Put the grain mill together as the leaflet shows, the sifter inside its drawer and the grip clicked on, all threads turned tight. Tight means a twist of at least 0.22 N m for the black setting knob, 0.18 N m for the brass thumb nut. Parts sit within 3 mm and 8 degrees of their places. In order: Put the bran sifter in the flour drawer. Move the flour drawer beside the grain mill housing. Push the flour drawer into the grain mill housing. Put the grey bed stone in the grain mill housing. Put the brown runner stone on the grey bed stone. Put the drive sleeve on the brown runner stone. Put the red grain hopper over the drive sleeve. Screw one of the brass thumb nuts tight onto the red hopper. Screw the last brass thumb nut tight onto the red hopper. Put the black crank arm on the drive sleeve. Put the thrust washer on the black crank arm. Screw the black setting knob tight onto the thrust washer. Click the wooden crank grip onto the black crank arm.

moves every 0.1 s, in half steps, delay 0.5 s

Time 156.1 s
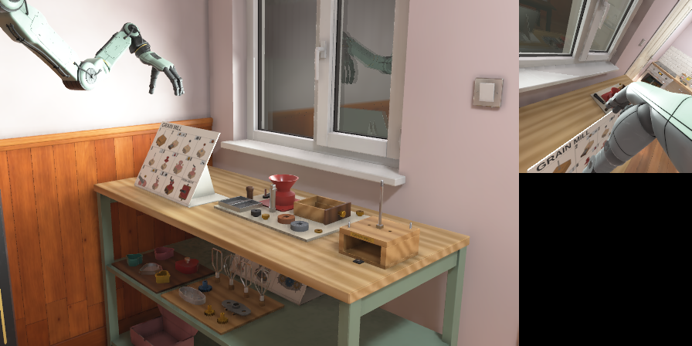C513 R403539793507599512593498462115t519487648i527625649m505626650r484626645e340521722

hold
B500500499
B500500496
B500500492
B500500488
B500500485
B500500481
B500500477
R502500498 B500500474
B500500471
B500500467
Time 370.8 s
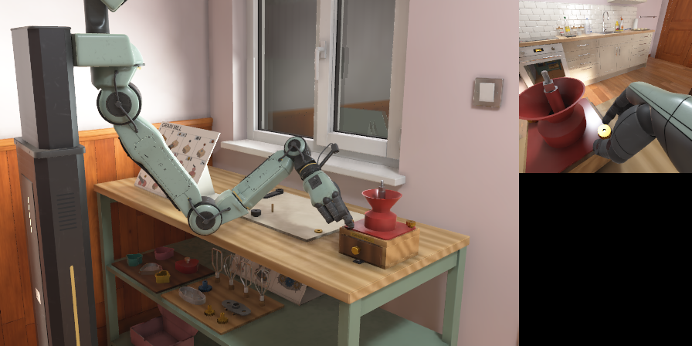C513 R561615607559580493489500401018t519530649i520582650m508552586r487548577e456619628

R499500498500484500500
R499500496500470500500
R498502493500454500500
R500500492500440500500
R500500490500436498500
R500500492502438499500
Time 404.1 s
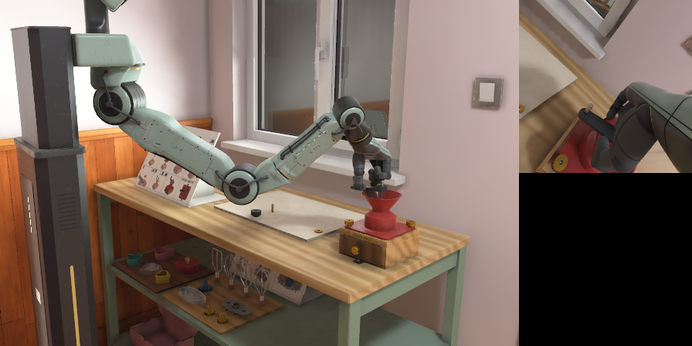C513 R576595613506600496569499572021t522528629i523584630m508552589r487548579e487588602

R506466549500532502500
R498502567500534498500
R477530575502534499500
R459542574502534499500
R451552564502534499500
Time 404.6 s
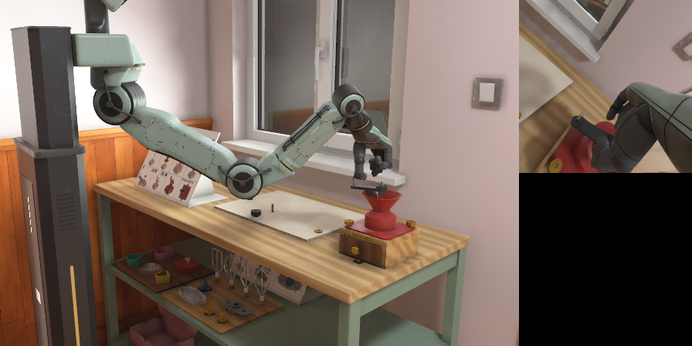C513 R577583614504600497575499567020t522528629i523584630m508552590r487548580e491581604

R448558553504534501500
R449562541504534501500
R451566533504534501500
R452572527501534502500
R453576521501534502500
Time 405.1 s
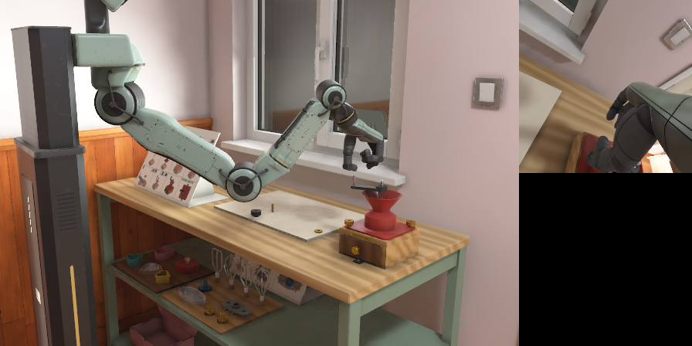C513 R571588633504600497592497539020t522528629i523584630m508552590r487548580e483596619

R455578514501534502500
R458580510500534502500
R463574507500530500500
R468564504500526500500
R477550501498520501500
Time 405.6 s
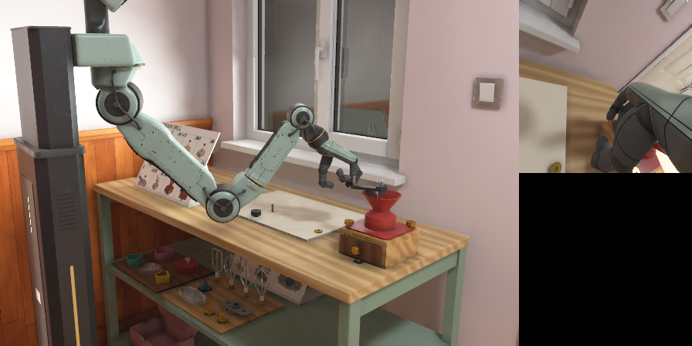C513 R557606643503600500600497506020t522528629i523584630m508552590r487548580e465614628

R484536500498514501500
R492520500
R498506501500502500500
hold
R500498500
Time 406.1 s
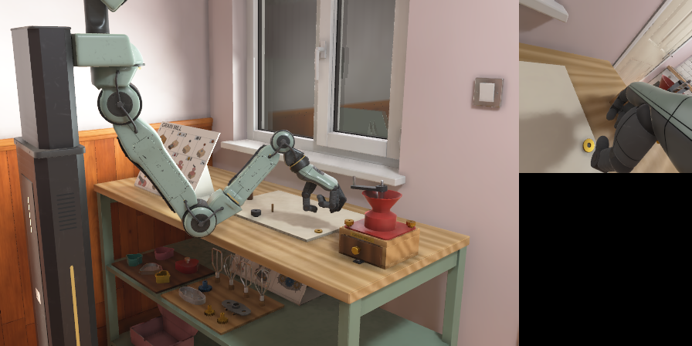C513 R546626644503600500597497477020t522528629i523584630m508552590r487548580e449624630

hold
hold
R500524500
R500546500
R498548500
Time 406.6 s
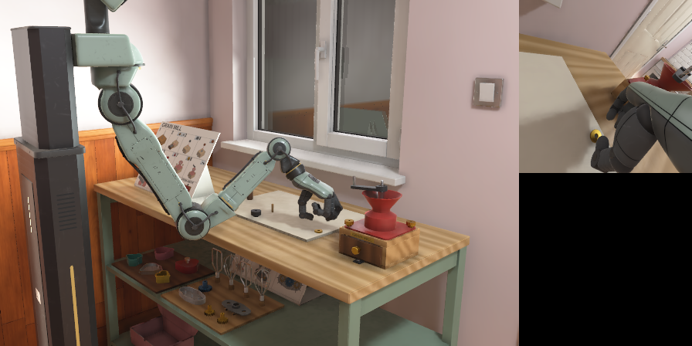C513 R545629645502600499596497472020t522528629i523584630m508552590r487548580e447624631

R500536500
R500520500
hold
hold
Rt500503500i500497500
Rt500505500i500495500
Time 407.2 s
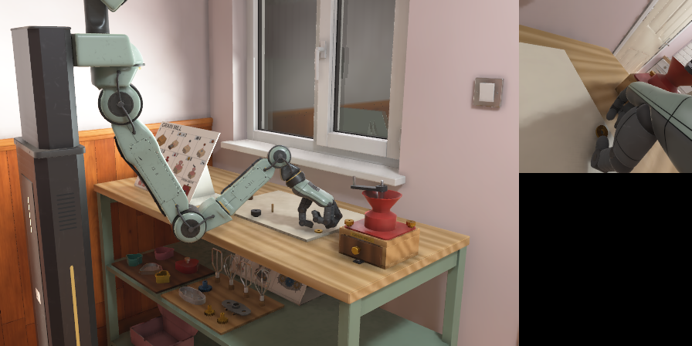C513 R545637645502600499596498472020t522528629i523584630m508552590r487548580e443627629

hold
Ri500495500
Rt500502500i500495500
hold
Rt500503500i500495500
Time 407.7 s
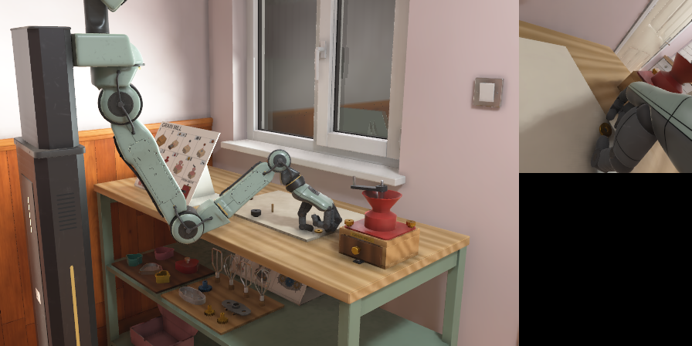C513 R545639645502600499596498472015t522531629i523580630m508552590r487548580e442627629

Rt500503500i500496500
Rt500502500i500499500
Rt500502499i500498499m500500499r500500499
R500504500t501503498i501496498m500500496r500500497
Rt501502499i501497499r500500496
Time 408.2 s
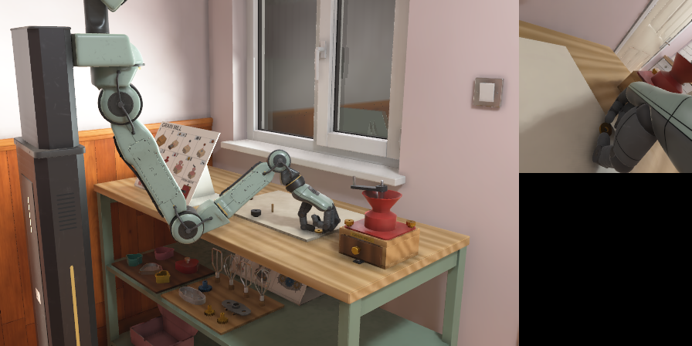C513 R545639645502600499596497472010t522534628i524575630m508552590r487548580e442627629

Rt500502499i501495498m500500496
Rm500500497r500501498
hold
hold
R500484500
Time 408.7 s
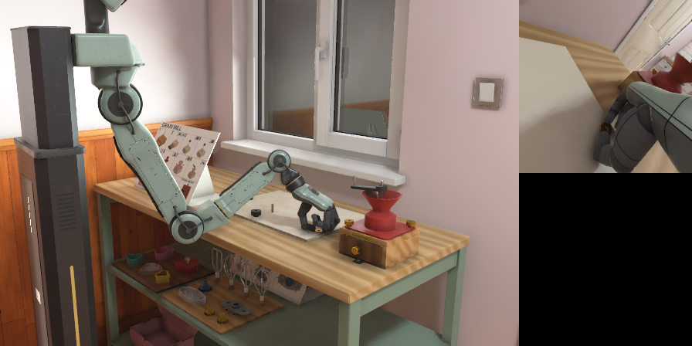C513 R545639644503600499596497472008t523536628i524574630m508552586r487548576e442627629

R502460499
R508432492499498498500
R510412484499496498500t500503499i501495498m500501498r500500498
R516402479499496498500t500505498i501494498r500501497
R522400479499498496500
R525402473499498496500t500506497i501492497m500500498r500501498
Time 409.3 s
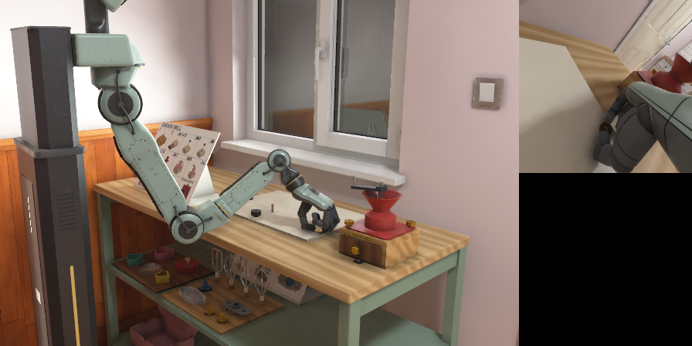C513 R545635644503600499596497472008t523536629i524574630m508552583r487549575e444626630

R528402470497498495500
R535406466497498495500t500508497i501491496m500500497r500500498
R541412461499498496500
R546418456499500496500t500509496i502490495m500501497r499501498
R551424451498500493500
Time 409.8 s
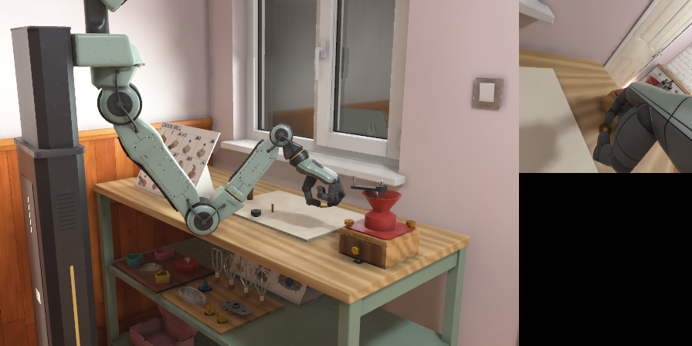C513 R550612639506600499597494475008t523536629i524573631m508553582r487550572e459617630

R557432444
R561444437m500500499r500500498
R565464430500502500500
R568486426501504502500
R559514436504508509500
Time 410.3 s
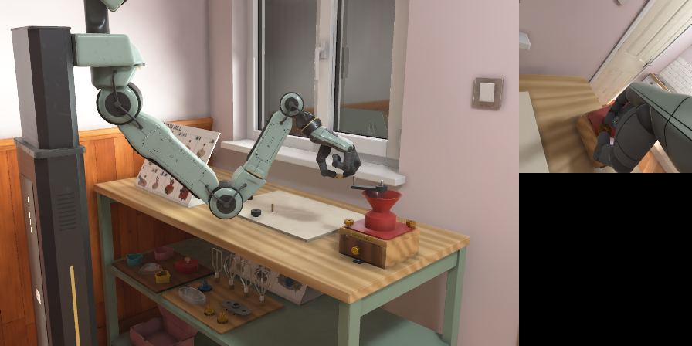C513 R561587629511599497597489476008t522536629i524573631m508554577r486551569e477602626

R546534450505510512500
R528540470504510507500
R512538486501508502500
R503524497
R500510502500500500500
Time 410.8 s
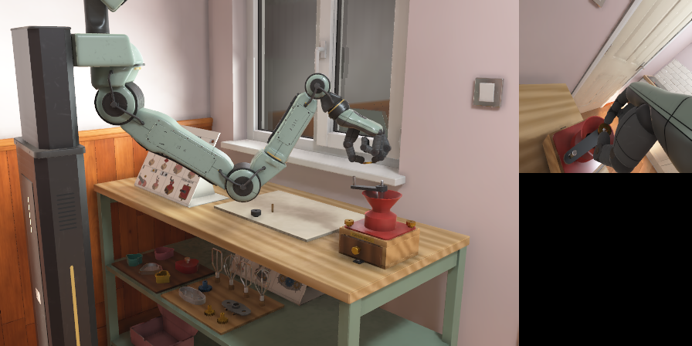C513 R579577611509600497596491474008t522536629i524573631m508554576r486551567e489587616

hold
R500500500
R500500500502500499500
R500502498514500501500
R499504496528500505500
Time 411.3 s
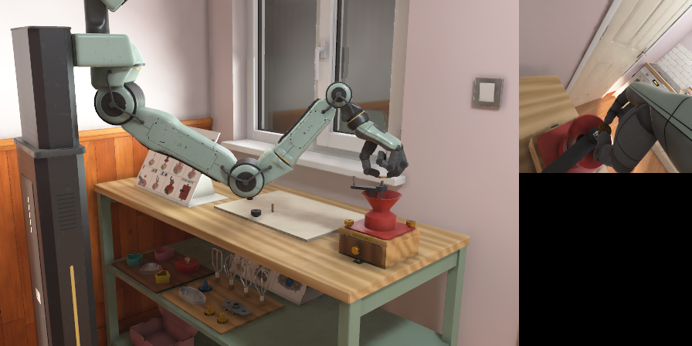C513 R584585605503600499595497468008t522536629i524573631m508554576r486551567e489587613

R500506494528500505500
R499508496520500503500
R498510500
R500510502
R500512500
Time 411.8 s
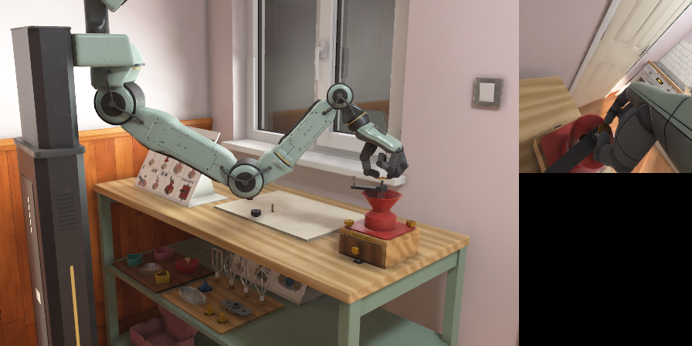C513 R584586605500599512595504469008t522536629i524573631m508554576r486551567e489586610

R500510500
R500510500
R500510502
hold
hold
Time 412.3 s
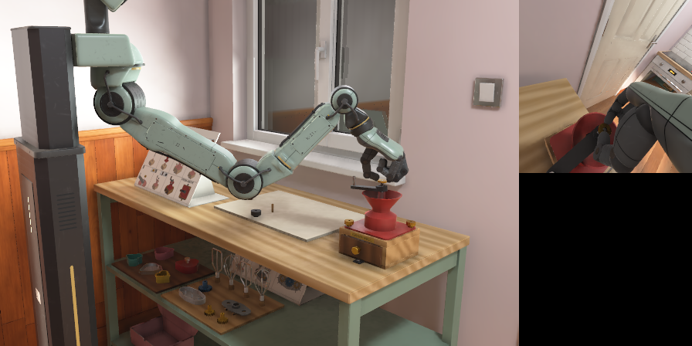C513 R584588605499598518595507469008t522536629i524573631m508554576r486551567e489586607

hold
Rt500506497i501494497
Rt500501499i500498499
Rt500499500i500501500
hold
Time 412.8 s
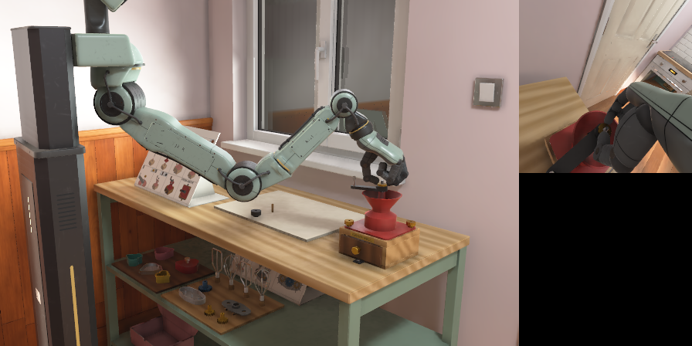C513 R584590605499598518595506469008t522536629i524573631m508554576r486551567e488587607

Rt500498500i500502500
Rt500497500i499505500m500499503r500499503
Rt500494500i499507500m500499508r500498507
Ri499507500m500498509r501498509
Rt500498500m500500507r501498507
Rm500500505r500499505
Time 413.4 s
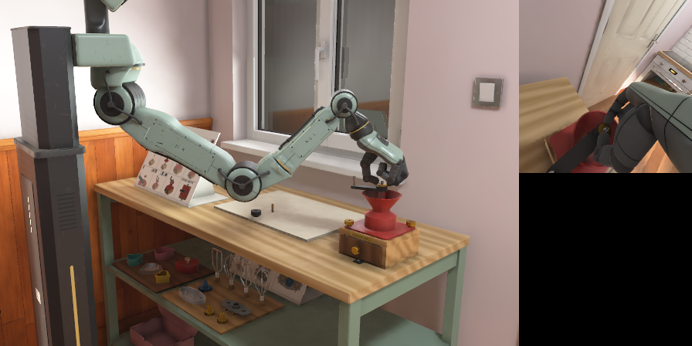C513 R583590605499598518595507469010t522535629i524574631m508554576r486551567e488588607

Rm500500504r500500503
hold
Rr500500501
hold
hold
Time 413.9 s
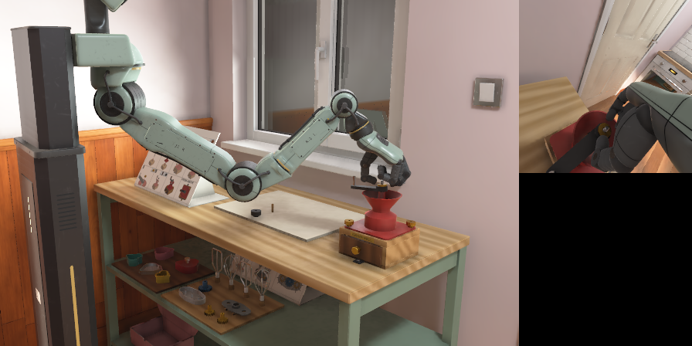C513 R583590605499598518595507469019t522529629i523583631m508552587r487548577e488587607

R500484500
R500466500
R500454500
R500454500
R500470500
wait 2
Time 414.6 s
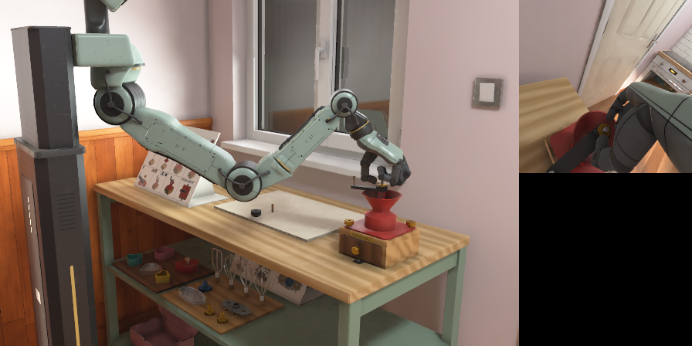C513 R584588605499598518595506469018t522529629i523583631m508552589r487548579e489585607

hold
Rt501497504i499505506
Rt500487515i497518516
Rt502471519i497532517
Rt498465513i499530510
Rt498473503i500521501
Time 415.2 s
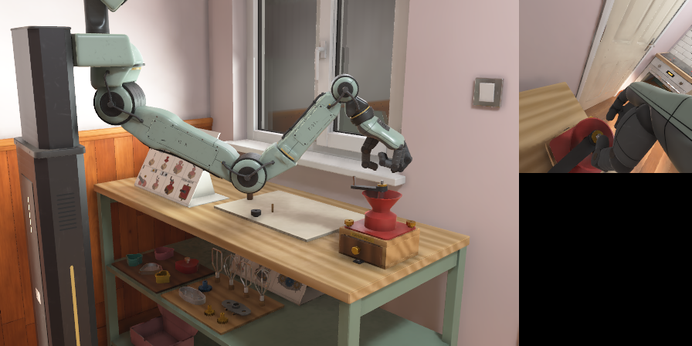C513 R584580605499598518595507469018t522529629i523583631m508552589r487548579e491581607

Rt497487499
Rt498495499i500504499
hold
hold
R482502524502500499500t500505501i500498501
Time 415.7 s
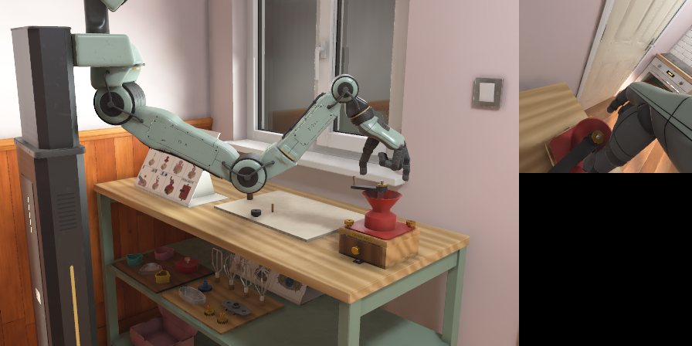C513 R584580605499598518595507469075t522492649i520621649m508552589r487548579e491581607

R463506550506502493500t500509501i500495502
R445510571507506489500t500511501i500492502
R435514579507508487500t500510500i500490501
R428520581507510487500t500510500i500491500
R426526581507512487500t500510500
R427530579507512489500t500511500i500494499
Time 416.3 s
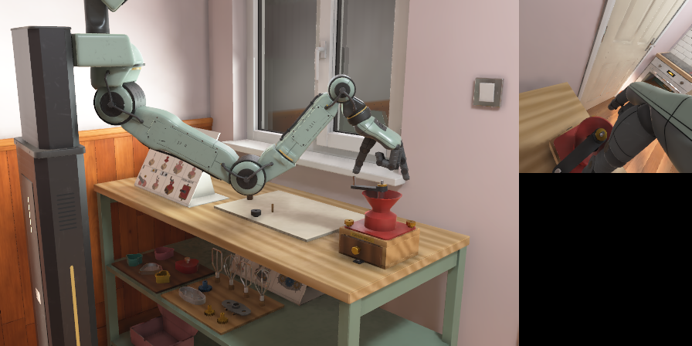C513 R578581612503598521595504468073t520495649i520622650m508552589r487548579e489586610

R427534579506512493500t500511500i500492500
R425538576505514495500t500508500i500490500
R426542574503514495500t500502500i500490500
R426544572503514495500t500502500i500497500
R425546570505514497500i500497500
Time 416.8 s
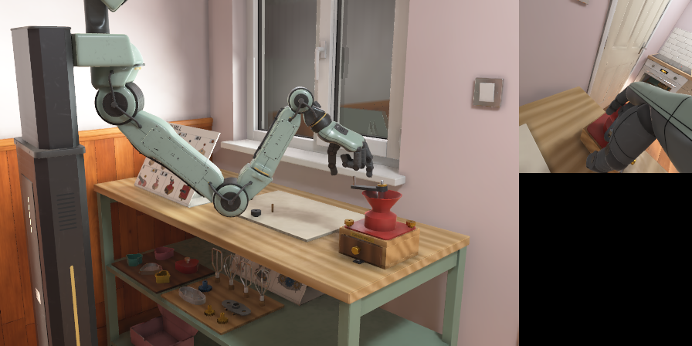C513 R561586632518595526591494459051t520509649i520608650m508552589r487548579e474606623

R424546566507514498500t500501500i500497500
R422548563507514498500t500505499i501492499m500500498r500500498
R421548561507514498500t499500500i500499500m500501500r500500501
R418548558507512498500r500500501
R417550553509510498500
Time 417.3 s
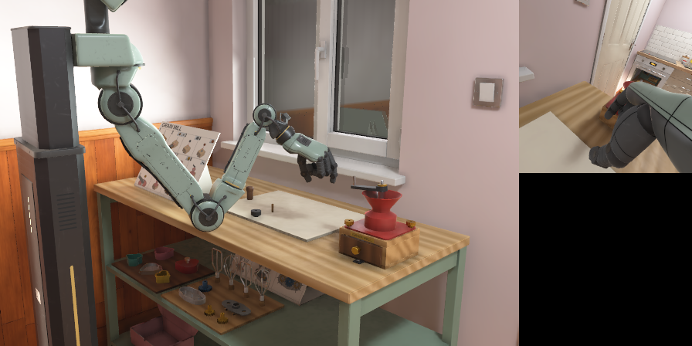C513 R541597652527592527584491446038t520517649i520598650m508552589r487548579e453621635

R413550550511510499500
R410550546513510497500
R412548540513510497500
R418544533513508497500
R428538525513504497500
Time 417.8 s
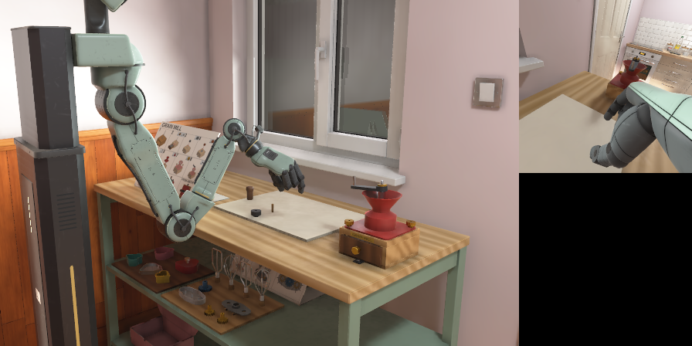C513 R519610668534589530576492436037t519518649i520595650m508553589r487548580e429630637

R444528517511502499500
R458520512508502500500
R478512507
R493504502502500500500
hold
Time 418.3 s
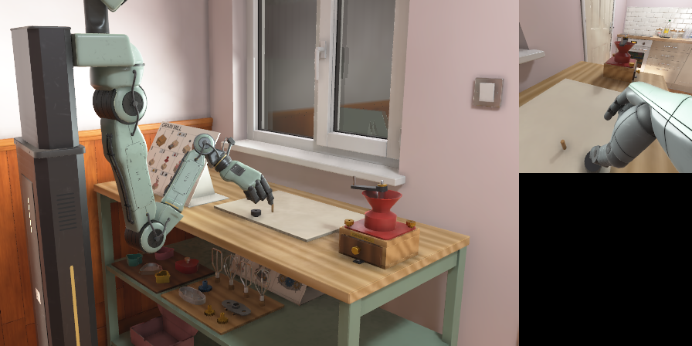C513 R494623679541583538570498429037t519517649i520595650m508553589r487548580e409635627

hold
R510520509t501504500i500496500
R520538519t501505500i500495500
R522540520i500495500
R517532515t500504500i500494500
R508518508t500504500i500494500
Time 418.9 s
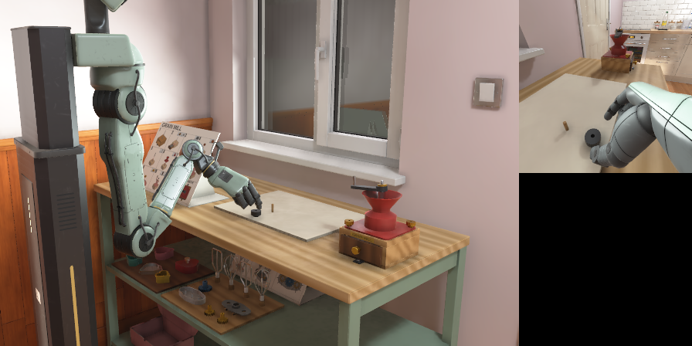C513 R490625680541582540569500428037t519517649i520595650m508553589r487548580e405636623

Rt500504500i500494500
Rt500505500i500493500
Rt500505500i501493500
Rt500505500i501493500
Rt500501500i500498500
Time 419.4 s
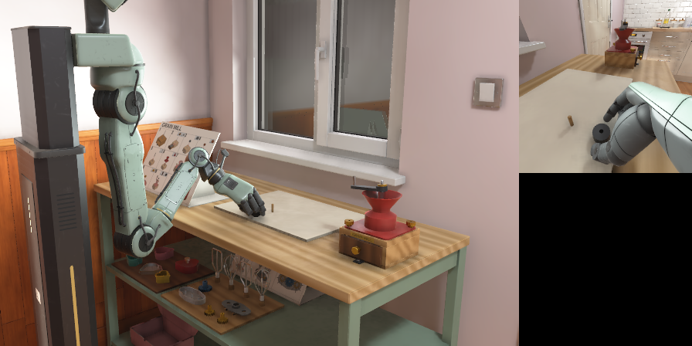C513 R495633684541582540569500428028t520523649i520587650m508553589r487548580e405636623

Rt500506498i501493498m500499499r500500499
Rt501512497i502488496m500500496r500500496
Rt501517496i502484495
Rm500500496r500500496
Rm500500496r500500497
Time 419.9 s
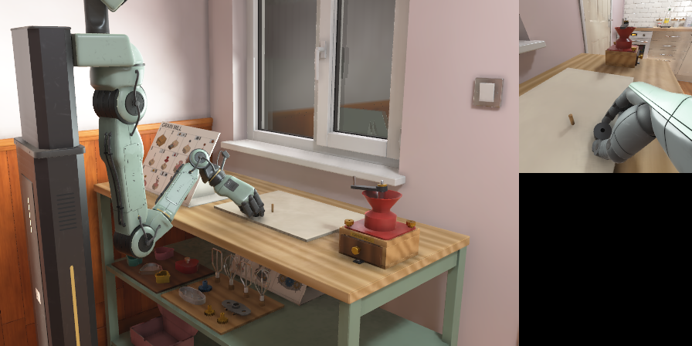C513 R495633684541582540569500428019t520528649i521580651m508553589r487548580e405636623

Rm500500496r500500497
R500498500m500500496r500501497
R500482500m500500496r500501497
R507462498
R527446490501498502500m500500497r500501497
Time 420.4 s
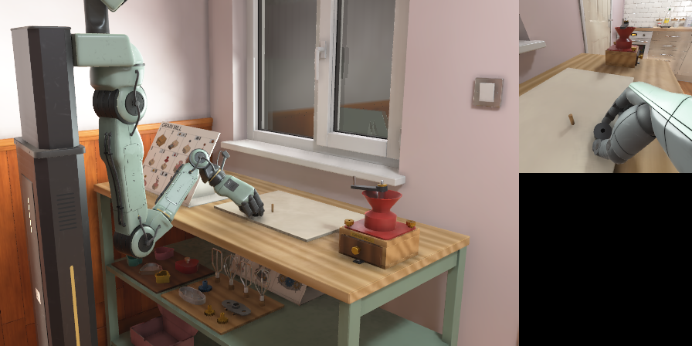C513 R495633684541582540569500428017t520529649i521578650m508553584r487548575e405636623

R548436479503496505500
R560434466502496507500m500501498r500501498
R566434457501496504500
R566440449500496502500t502516496r500502499
R565444444500496500500
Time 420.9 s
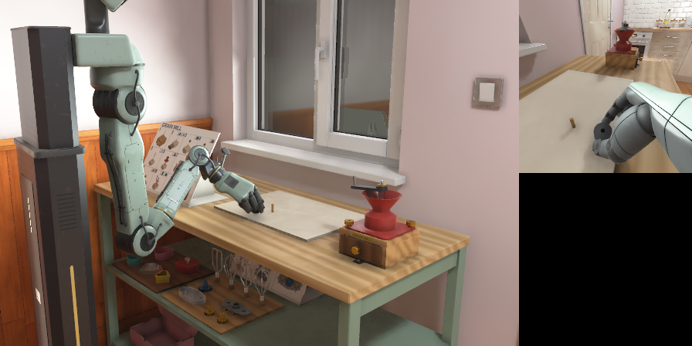C513 R496628684541582540570500428017t520529649i521578650m509553578r487549571e409635627

R566448440
R567452438500498500500
R567454436498498500500
R568454434499498498500
R566458434499498498500
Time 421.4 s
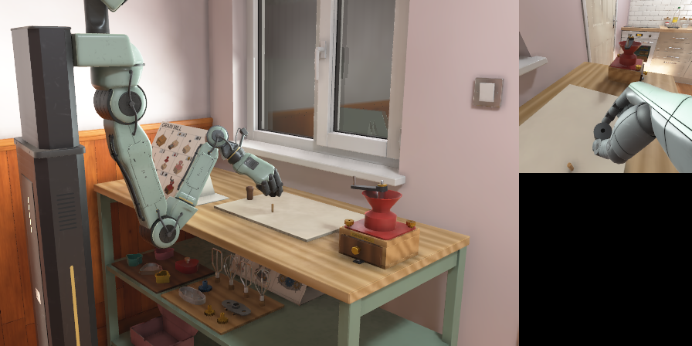C513 R513610673535583543573505432017t520529648i520578650m509554576r487552568e427631635

R564458434499498498500
R564460434499498498500
R564462432499498498500
R565462430
R565464430499498496500
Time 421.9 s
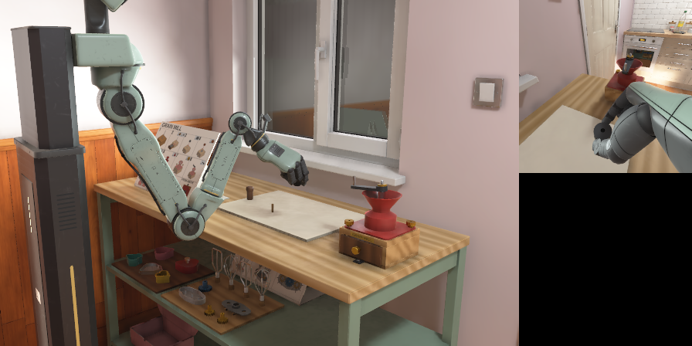C513 R532597656534583544575504434017t520529648i520578650m509554576r487552568e448624633

R565466430
R567466430
R567466430499498498500
R567470430499496496500
R567474430501496496500
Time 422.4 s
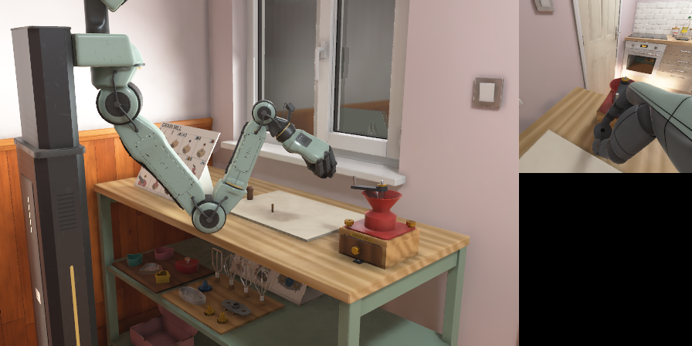C513 R550586637534583544577503436017t520529648i520578650m509554576r487552568e464614623

R566478432501496496500
R563488439501494496500
R553502451501492496500
R534520471500492498500
R513530489499494498500
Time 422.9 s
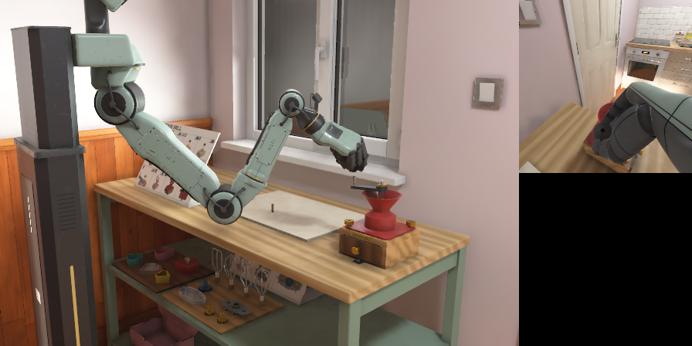C513 R571577615533583545579501439017t520529648i520578650m509554576r487552568e477602610

R504522499
hold
hold
hold
R500502500
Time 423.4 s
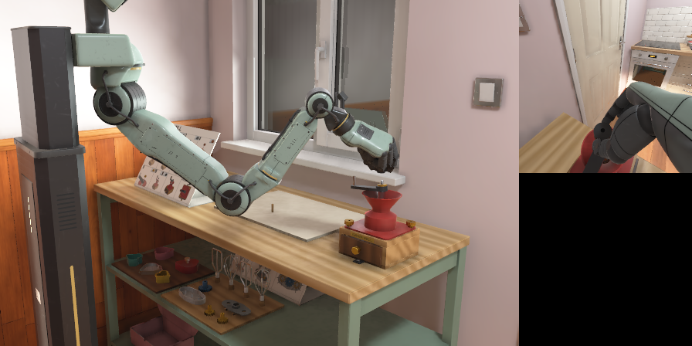C513 R583579604531582548584501445017t520529648i520578650m509554576r487552568e480597602

R500506502
R500508502
R500508500
R498508500
R498510500
